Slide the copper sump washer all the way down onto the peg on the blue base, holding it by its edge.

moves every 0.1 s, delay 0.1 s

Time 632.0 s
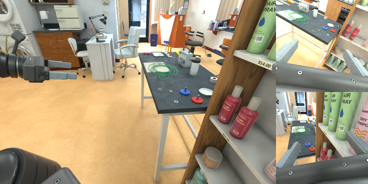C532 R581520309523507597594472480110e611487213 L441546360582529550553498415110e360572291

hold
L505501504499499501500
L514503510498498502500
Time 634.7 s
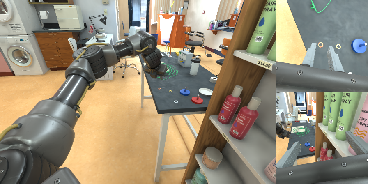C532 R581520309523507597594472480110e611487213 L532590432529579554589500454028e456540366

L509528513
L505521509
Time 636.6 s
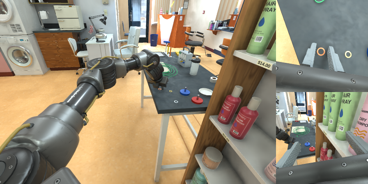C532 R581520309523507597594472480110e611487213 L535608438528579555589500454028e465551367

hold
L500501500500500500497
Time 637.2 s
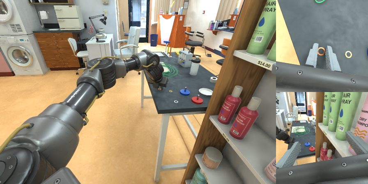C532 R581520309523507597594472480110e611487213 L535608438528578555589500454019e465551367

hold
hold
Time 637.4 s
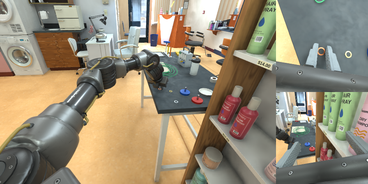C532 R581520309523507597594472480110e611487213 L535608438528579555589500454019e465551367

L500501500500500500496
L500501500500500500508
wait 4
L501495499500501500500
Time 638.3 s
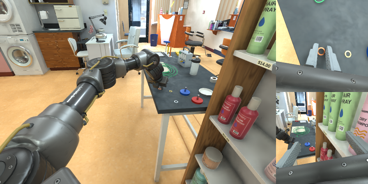C532 R581520309523507597594472480110e611487212 L535607438529579555589500454019e464551367

L517473494500504500500
L528473490500504500500
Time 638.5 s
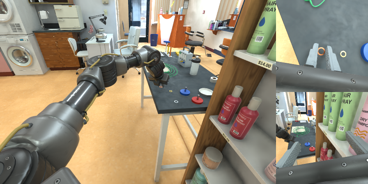C532 R581520309523507597594472480110e611487212 L538602437530579554587500452019e466549366

L535477488500505500500
L541483486500505500500
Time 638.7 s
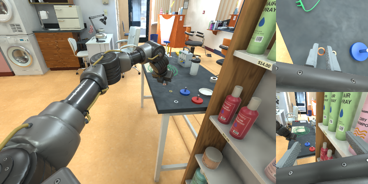C532 R581520309523507597594472480110e611487213 L544597435532579553586500449019e470546365

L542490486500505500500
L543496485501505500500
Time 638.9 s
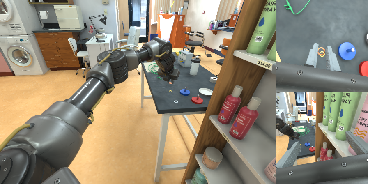C532 R581520309523507597594472480110e611487213 L552594432534579551584500446019e477543363

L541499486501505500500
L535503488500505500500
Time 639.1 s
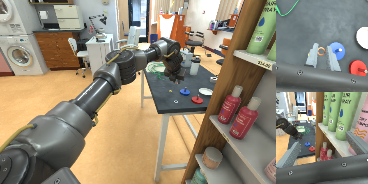C532 R581520309523507597594472480110e611487213 L561594430535579550582500443019e484543361

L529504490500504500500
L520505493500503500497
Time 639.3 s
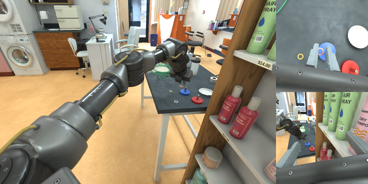C532 R581520309523507597594472480110e611487213 L568594427537579549580500440017e492543358

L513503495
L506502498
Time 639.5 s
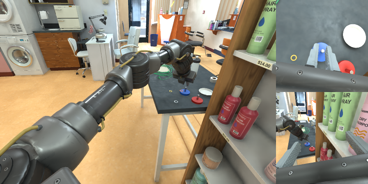C532 R581520309523507597594472480110e611487213 L571595426538579548579500438014e496543356

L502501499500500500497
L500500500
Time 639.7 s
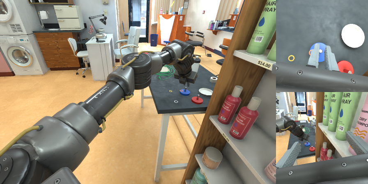C532 R581520309523507597594472480110e611487213 L572595426538579548579500438011e498544355

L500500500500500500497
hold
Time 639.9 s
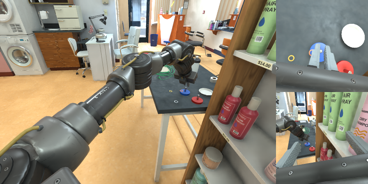C532 R581520309523507597594472480110e611487213 L572595426538579548579500438006e498544355

L500500500500501500522
L499499500501504499500
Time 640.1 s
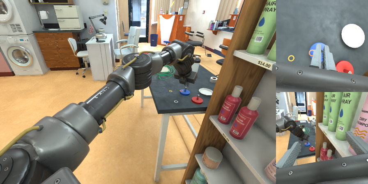C532 R581520309523507597594472480110e611487213 L572596426538579548579500438006e498544355

L497499500501509497500
L495499501502514496500
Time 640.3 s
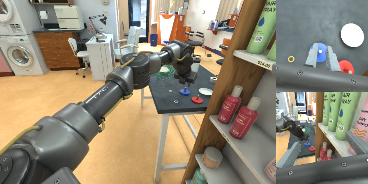C532 R581520309523507597594472480110e611487213 L572595426540578547576500435027e497544355

L494498502502518495500
L494498502503519495500
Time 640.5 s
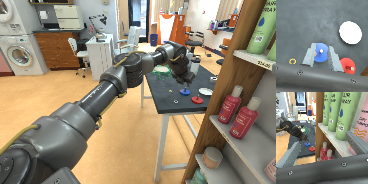C532 R581520309523507597594472480110e611487212 L571595426550576542566498425028e487545360

L494499501503520494500
L494500501503520494500
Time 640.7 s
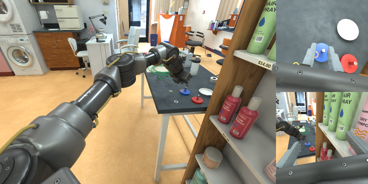C532 R581520309523507597594472480110e611487212 L570595426556574538558498419028e484546361

L493501502502520494500
L494503502502519494500
